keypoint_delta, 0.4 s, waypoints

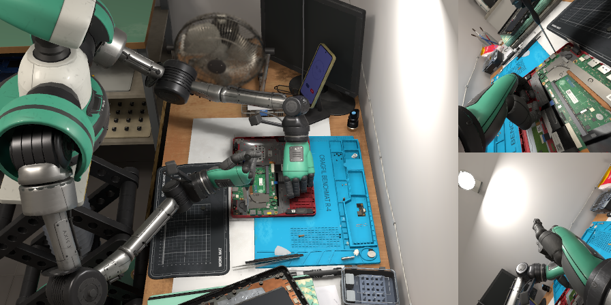R 3 1030 1142, 58 -35 73, 75 -12 -65, 0, tips 54 100 77, 23 46 56, 5 45 53, -12 42 47, -29 41 44. L 86 1236 1175, 0 100 1, 3 -1 100, 1, tips 18 -35 106, 18 -59 108, 7 -43 74, -10 -40 65, -21 -39 59. Base. Camera 1246, -4 68 73, 100 6 0

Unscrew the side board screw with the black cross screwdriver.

R518503490432499529438499540t501500500i500501499m500502499r500501500l500501500 L500506500500500507500500498i498496503m500500501r500500500l501501499 B500500500
